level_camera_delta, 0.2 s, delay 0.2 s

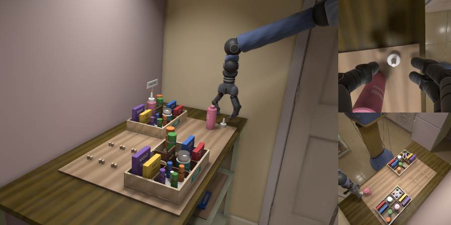R 331 481 1372, 1 100 0, 81 0 -59, 59, tips 0 -41 176, 15 40 178, -15 40 178. Base. Camera 568, 2 34 94, 100 -5 0

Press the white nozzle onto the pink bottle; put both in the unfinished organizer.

R498507501500500500492t500504500i500495500m500495500 B500500500
